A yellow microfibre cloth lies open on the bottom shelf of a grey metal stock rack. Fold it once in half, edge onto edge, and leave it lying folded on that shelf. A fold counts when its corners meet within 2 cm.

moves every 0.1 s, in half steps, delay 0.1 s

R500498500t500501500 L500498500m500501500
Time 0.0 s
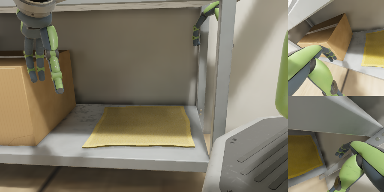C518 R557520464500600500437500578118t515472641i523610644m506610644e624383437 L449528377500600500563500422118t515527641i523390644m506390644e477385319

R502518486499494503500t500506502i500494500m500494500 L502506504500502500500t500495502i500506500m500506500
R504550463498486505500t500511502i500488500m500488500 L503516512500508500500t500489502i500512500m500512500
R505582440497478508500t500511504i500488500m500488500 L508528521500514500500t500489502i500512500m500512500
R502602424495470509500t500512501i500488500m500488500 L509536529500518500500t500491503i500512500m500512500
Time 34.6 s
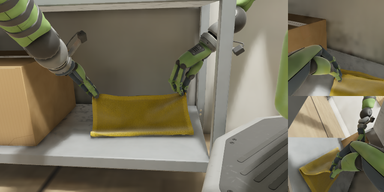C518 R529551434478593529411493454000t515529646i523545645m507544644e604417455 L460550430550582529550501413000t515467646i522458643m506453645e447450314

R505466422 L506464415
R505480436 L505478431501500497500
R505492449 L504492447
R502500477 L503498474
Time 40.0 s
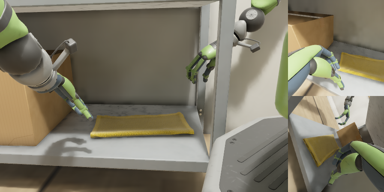C518 R549551466473589536411491456040t515513647i523569644m506568644e642426464 L460555401546584529552501415040t515487646i523432644m506431644e445444294

hold
hold
hold
hold
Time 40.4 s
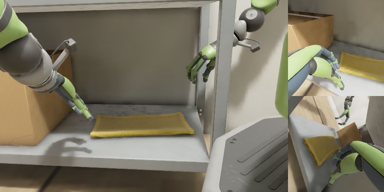C518 R549551466473589536411491456040t515513647i523569644m506568644e642426464 L460555401546584529552501415040t515487646i523432644m506431644e445444294

hold
hold
hold
hold
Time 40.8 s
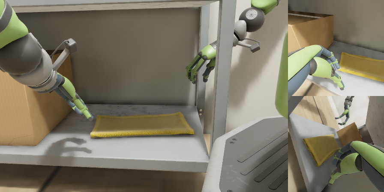C518 R549551466473589536411491456040t515513647i523569644m506568644e642426464 L460555401546584529552501415040t515487646i523432644m506431644e445444294

done
